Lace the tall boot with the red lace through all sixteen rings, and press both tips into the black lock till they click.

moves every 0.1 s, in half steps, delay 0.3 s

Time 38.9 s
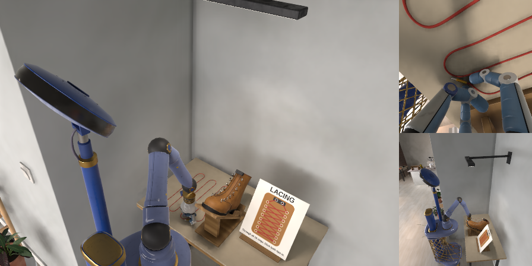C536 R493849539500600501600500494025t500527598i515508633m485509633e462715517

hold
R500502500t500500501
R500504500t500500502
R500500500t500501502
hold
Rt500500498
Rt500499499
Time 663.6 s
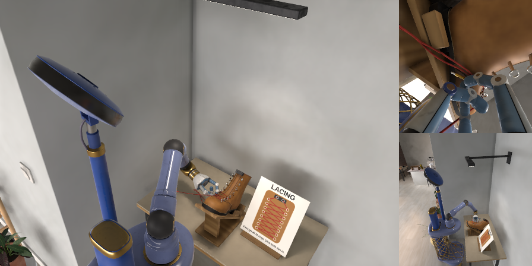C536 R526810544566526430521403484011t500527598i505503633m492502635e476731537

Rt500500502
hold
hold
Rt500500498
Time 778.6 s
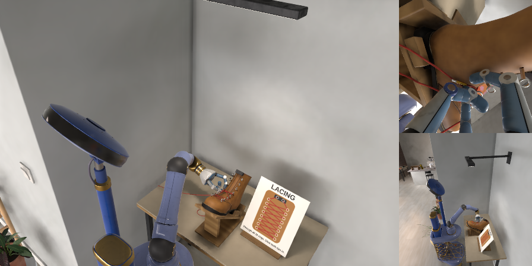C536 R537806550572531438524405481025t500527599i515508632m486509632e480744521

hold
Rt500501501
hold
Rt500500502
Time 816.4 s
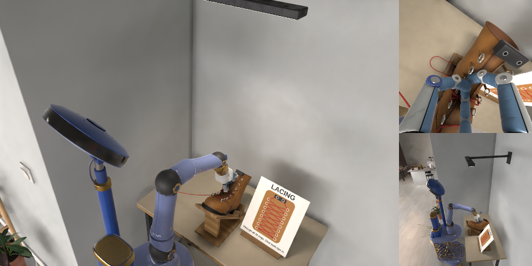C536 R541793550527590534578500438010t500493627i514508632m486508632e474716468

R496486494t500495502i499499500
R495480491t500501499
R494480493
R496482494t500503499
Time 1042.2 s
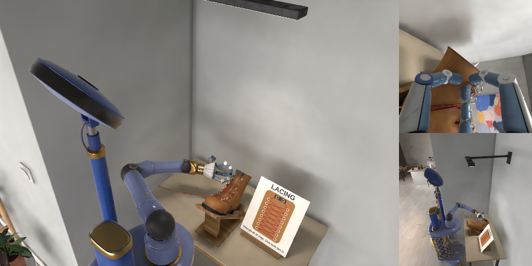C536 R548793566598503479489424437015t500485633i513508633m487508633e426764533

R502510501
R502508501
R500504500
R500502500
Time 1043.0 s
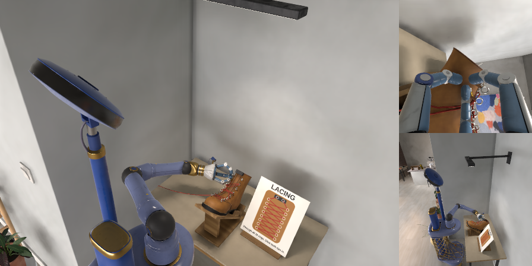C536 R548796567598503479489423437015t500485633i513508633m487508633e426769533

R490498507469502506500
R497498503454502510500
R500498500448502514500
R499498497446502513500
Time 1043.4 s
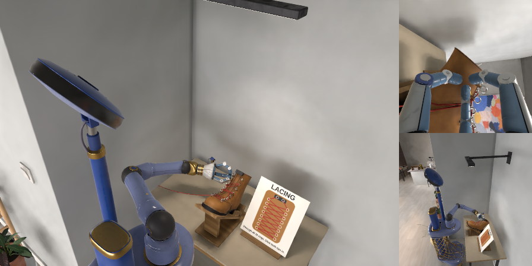C536 R546796569598503478491414450015t500485633i513508633m487508633e426767533

R499498497446502513500
R501498498446504513500
R501498498446504513500
R501498498446502513500
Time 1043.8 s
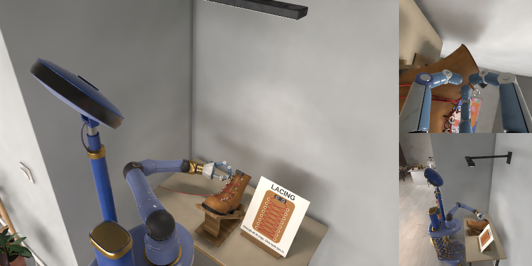C536 R546795568597503476499401483015t500485633i513508633m487508633e429761534

R501498498446502513500
R501498498446502513500
R500498500446502513500
R499498497446504513500
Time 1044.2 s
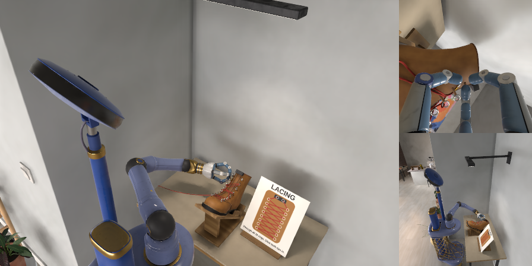C536 R546795568596502473510404528015t500485633i513508633m487508633e432757536

R499498497446504513500
R501498498447502516500
R501498498447502516500
R501496498446504517500
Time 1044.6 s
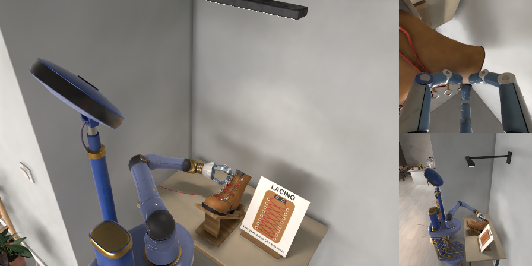C536 R546795567596500471518421559015t500485633i513508633m487508633e436753537

R501496498448504518500
R501498498448504518500
R499498497449504516500
R501498498449504516500
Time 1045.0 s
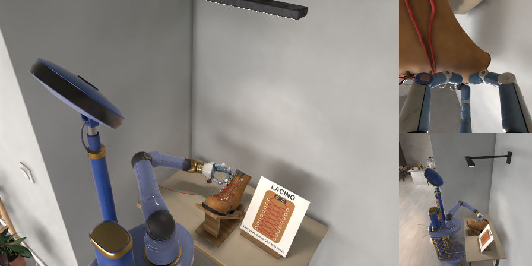C536 R546794567595501469528453584015t500485633i513508633m487508633e440749538

R501498498446504517500
R501498498446504517500
R501498498448504518500
R499498497448504518500
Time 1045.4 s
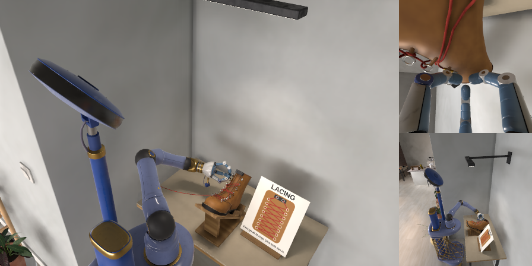C536 R546794567594501466534493594015t500485633i513508633m487508633e444746538

R501498498446504517500
R500498500448504518500
R501498498448504518500
R499496497448504518500
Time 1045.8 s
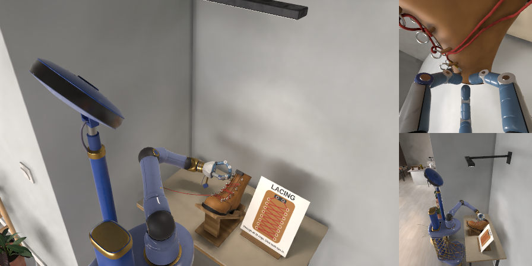C536 R546793566593499464534534587015t500485633i513508633m487508633e447744539

R499498497447504520500
R501498498449506521500
R501498498451506522500
R501496498450506524500
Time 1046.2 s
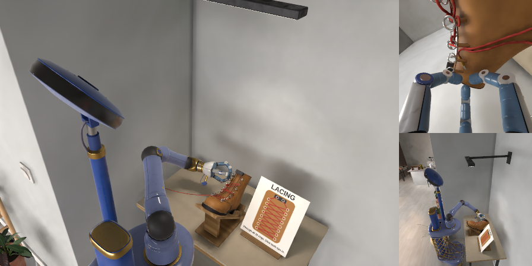C536 R546792566592498461529569566015t500485633i513508633m487508633e451742539

R501496498448504523500
R501498498448504523500
R501498498448504523500
R499498497448506523500
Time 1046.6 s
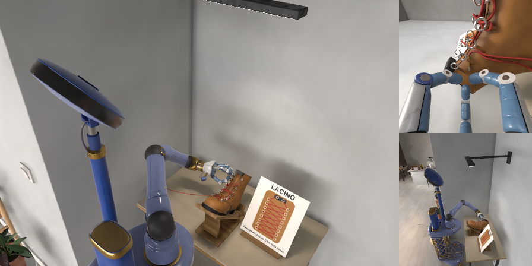C536 R546792566591499459517592534015t500485633i513508633m487508633e455741539

R501498498449506521500
R501498498451504522500
R501498498450504524500
R499498497448506523500
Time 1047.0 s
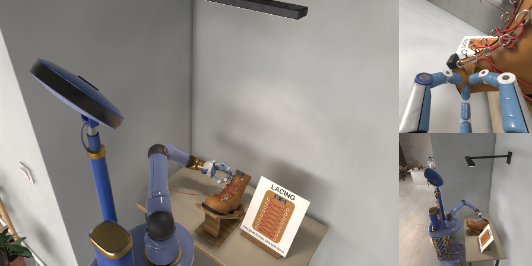C536 R546791565590497456499600492015t500485633i513508633m487508633e458740540

R500498500449506521500
R501498498451506522500
R501496498451506526500
R499496497451506526500
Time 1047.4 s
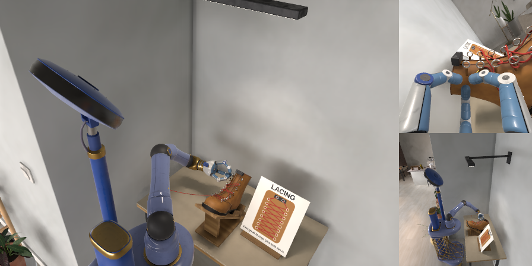C536 R546791565589496454484590461015t500485633i513508633m487508633e461740540

R499498497451506526500
R501498498453506527500
R501496498453506527500
R501498498451506526500
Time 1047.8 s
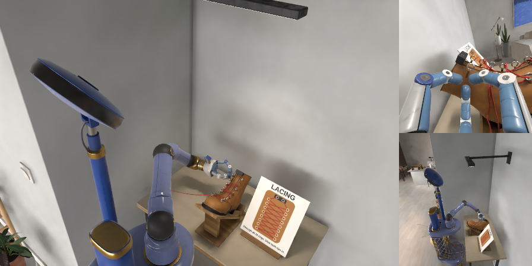C536 R545791564587495451466565433015t500485633i513508633m487508633e464740540

R501498498450506528500
R499498497452506529500
R499498497453506527500
R501498498451506526500
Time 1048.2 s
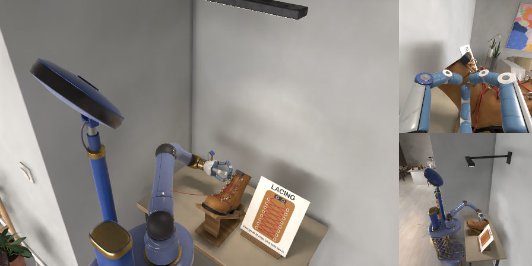C536 R546790564586496449453529417015t500485633i513508633m487508633e467740540

R501498498451506526500
R501498498454506525500
R501498498456506524500
R503500499462506520500
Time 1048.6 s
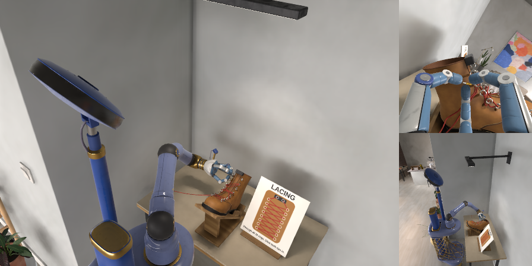C536 R545790564585494447447489416015t500485633i513508633m487508633e469740540

R509500495480504511500
R514502493
R511502494
R505500498500500500500
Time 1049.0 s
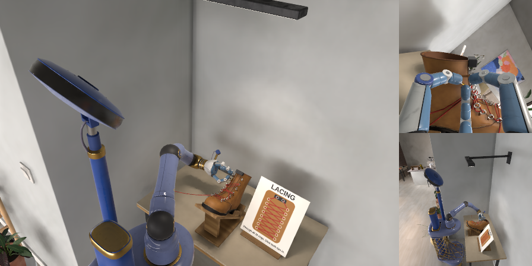C536 R546790563584493446447461425015t500485633i513508633m487508633e471741540

hold
hold
hold
R501500498
R503502499
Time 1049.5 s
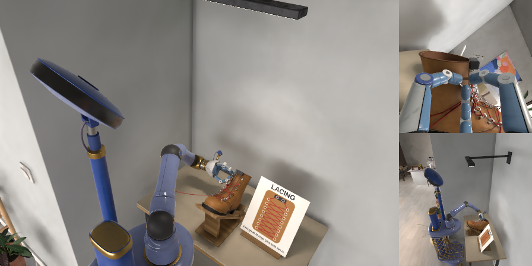C536 R548790562583493445447460425015t500485633i513508633m487508633e472741540

hold
R503500499
R503500497
hold
R504502500
hold
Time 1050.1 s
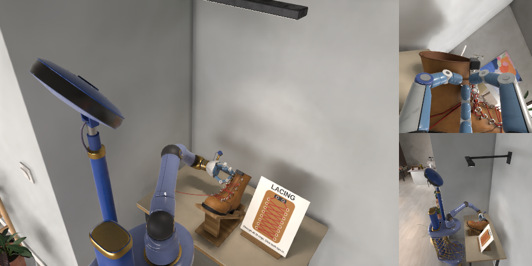C536 R548790562583493445447460425015t500485633i513508633m487508633e473741540

R503500499
R500498500m499499500
hold
R500500500
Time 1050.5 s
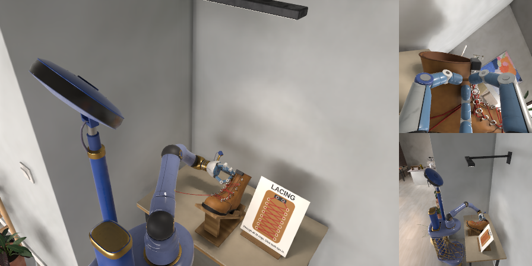C536 R549790562583493445447460425014t500485633i513508633m487508632e473741540

hold
Rm500500501
hold
hold
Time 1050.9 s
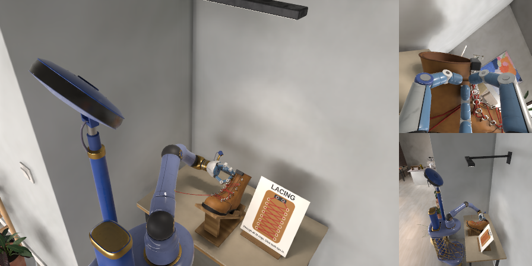C536 R549790562583493445447460425014t500485633i513508633m487508632e473741540

R501502503
R502504505500498500500
R503506508
R503506508
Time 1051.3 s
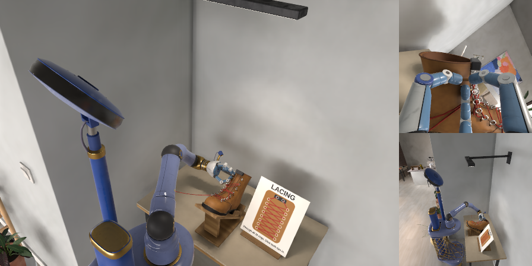C536 R549790562583493445447460425014t500485633i513508633m487508633e473742540

R505506509
R503506508
R502508505
R501510503
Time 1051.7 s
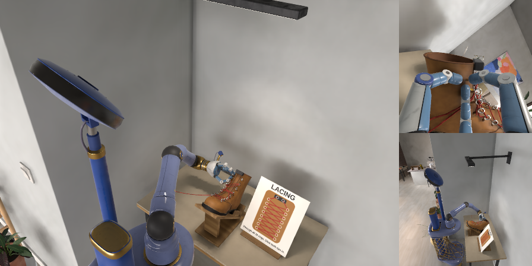C536 R549792564584493446448460424014t500485633i513508633m487508633e473744541

R501510503
R501510503
hold
hold
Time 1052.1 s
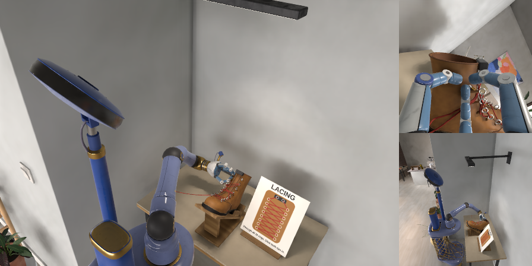C536 R550793565584493446448460424014t500485633i513508633m487508633e474746541

hold
R483500512507500494500t500494500i505503500m495503500
R468502523518502490500t500491500i508504500m492505500
R462508520531504479500i507504500
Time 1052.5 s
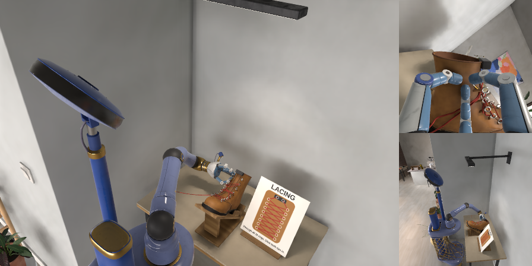C536 R550794565584493446448460424014t500485633i513508633m487508633e474747542

R465514509544506471500
R470522499553506465500
R470524493557508462500
R471524491558508463500
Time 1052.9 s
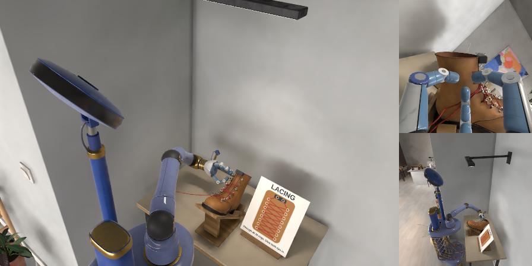C536 R544796569582493443443480420030t500477633i520511633m480512633e471753543

R473526492558508463500
R475526491558508463500
R478528490558508463500
R481528489558508463500
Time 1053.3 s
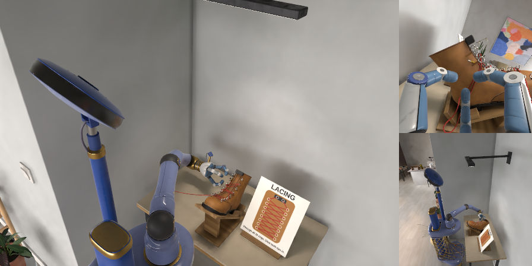C536 R537801568577497437440530426032t500476633i521512633m479512633e469758543

R483530490558508463500
R484530491558508463500
R484532491558508463500
R487532490558508463500
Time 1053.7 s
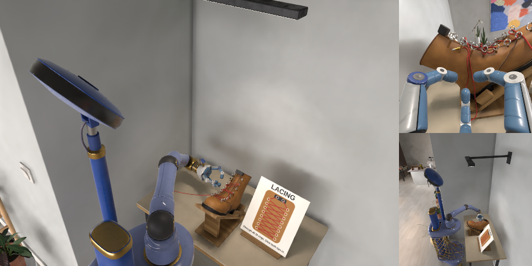C536 R532807566573504432451572451032t500476633i521512633m479512633e467760543

R487530490558508465500
R488522492546506470500
R491516496533504480500
R495508498518502490500
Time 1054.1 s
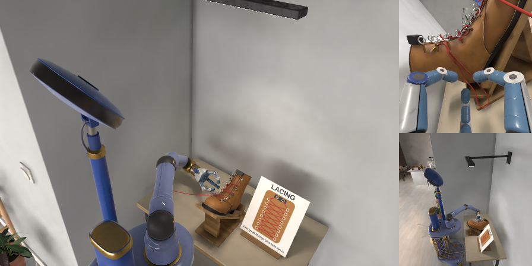C536 R529815564572512431474596490032t500476633i521512633m479512633e464759543

hold
hold
hold
R517508501492498507500t500505500i496498500m505497499
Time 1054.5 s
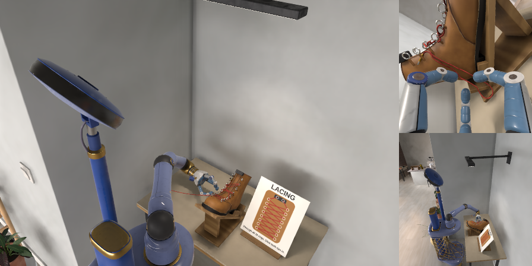C536 R527818563572517433487599511032t500476633i521512633m479512633e462758543

R531516503486496518500t500503499i497498498m504498498
R544522504480494524500t500502500i498499500m502499500
R546522505478494525500i499499499m501499499
R540518505481494522500t500503499i495497498m505497498
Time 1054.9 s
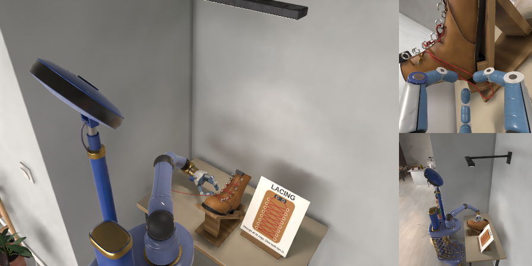C536 R530819563572517432483598507029t500478633i520511633m481511633e465760543

R531514503486494518500t500499500i500500501m500499500
R517508501491496509500t500502499i496498499m504498499
Rt500501501i501501502m499501502
Rt500502499i498499499m502499499
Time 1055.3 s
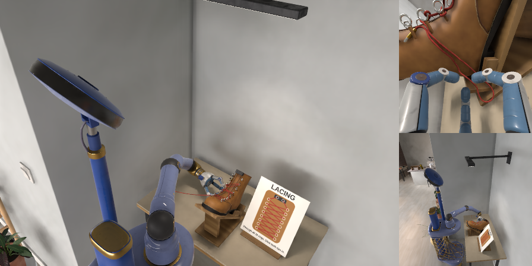C536 R539823564571520433466594492022t500480632i516509631m484509631e472765543

Rt500500501i501501501m499501501
Rt500505503
Rt500504504
Rt500508499
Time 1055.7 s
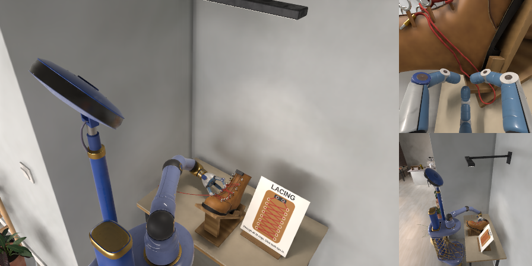C536 R540824564571520433464593489020t500481632i515509632m485509632e473765543

Rt500510495
Rt500510495
Rt500510494
Rt500509494
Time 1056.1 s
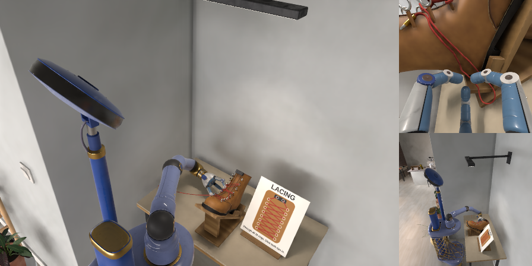C536 R540824564571520433464593489015t500491631i516510632m484510632e473765543

Rt500509494
Rt500509493
Rt500509493
Rt500508493
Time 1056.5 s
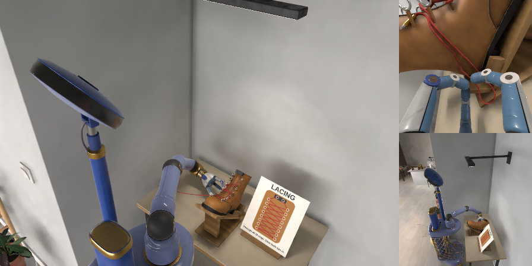C536 R540824564571520433464593489010t500501625i516510632m484510632e473765543

Rt500508492
Rt500507492
R503500499t500507492
R510502493t500507492
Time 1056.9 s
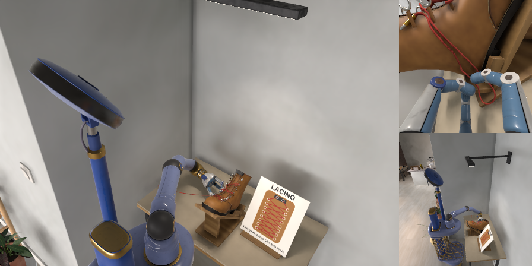C536 R540824564571520433464593489017t500511617i516510632m484510632e473765543

R515504487t500506493
R516504483t500506493
R515504485t500506493
R510502492t500505493
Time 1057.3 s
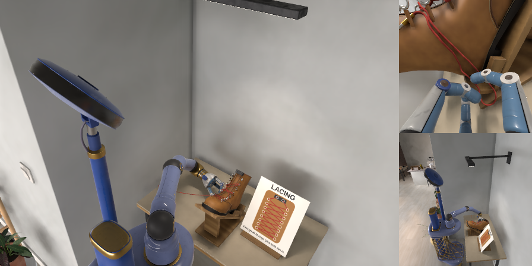C536 R542825562571520433464593489023t500521606i516510632m484510632e473764543

Rt500504495
R502500496499500502500t500502498
hold
Rt500501501
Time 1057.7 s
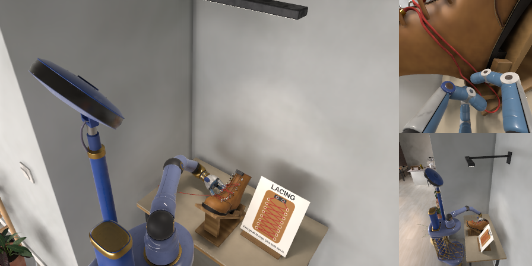C536 R544825561572520433464593490026t500526599i516510632m484508632e474763543

Rt500501502
hold
R502500496t500499498
Rt500499499
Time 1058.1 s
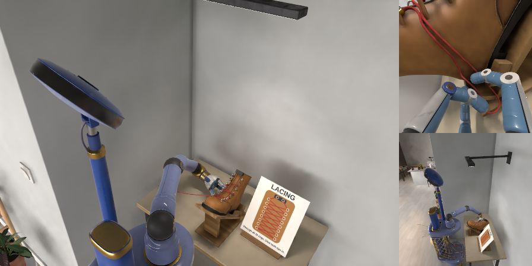C536 R544825561571521433463593490028t500528600i516510632m483508632e474763543

R503502497
R503502497t500499499
R504502495t500500499
hold
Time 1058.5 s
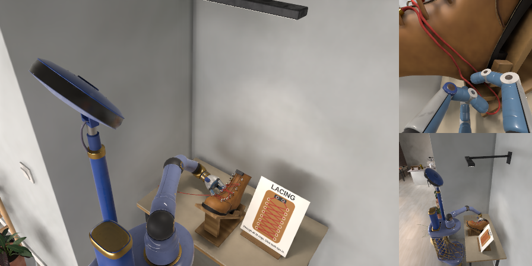C536 R544825560571521433464593490027t500527599i516510632m483508632e474763543

R502500496
R502500495t500500501
R504502495t500501502
R500500500500500500500
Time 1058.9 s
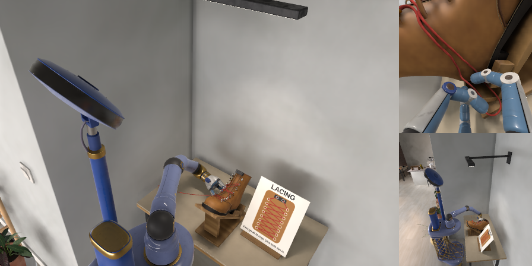C536 R544825560571521433464593490027t500527598i516510632m483508632e474762543

Rt500500498
Rt500499499
hold
Rt500499499
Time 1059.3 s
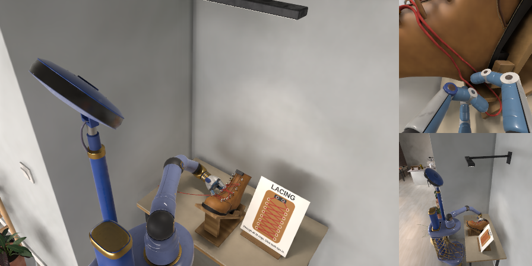C536 R545825560571521433464593490027t500528599i516510632m483508632e474762543

Rt500500499
hold
Rt500500501
hold
R498500499497500501500t500501502
hold
Rt500500498
R500500500500500500500t500499499
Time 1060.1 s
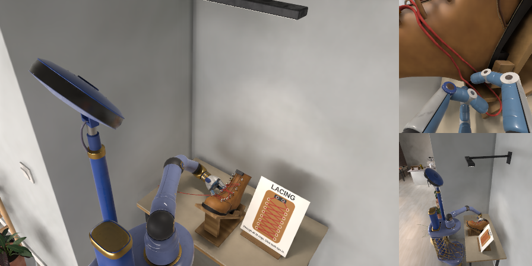C536 R544825560571520433463592489027t500527599i516510632m483507632e474762543

hold
Rt500499499
Rt500500499
Rt500501500
Ri497498501m504500501
Rt500501502
Rt500500502i497498501m504500501
Ri497498501m505500501
Rt500499499i497497501m506502501
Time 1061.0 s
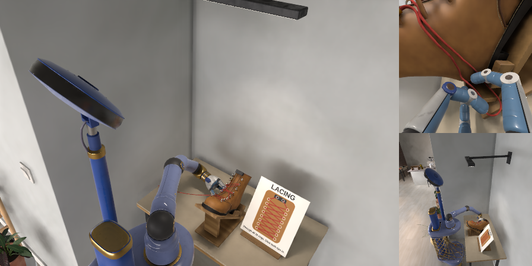C536 R545825560571520433463592489026t500528598i515509633m484507633e474763543

Ri497497501m506503501
Ri497496501m507503500
Rt500500499i497496500m507502499
hold
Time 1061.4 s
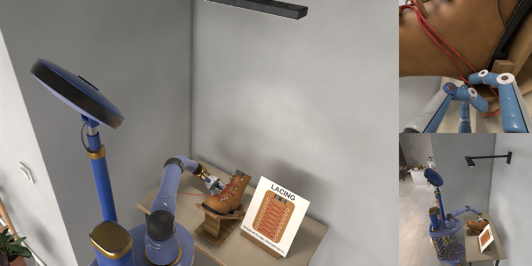C536 R544825560571520433463592489021t500527599i511507634m487506635e474763543

Ri500499500m504503499
hold
hold
Rt500501502i496498500m504498500
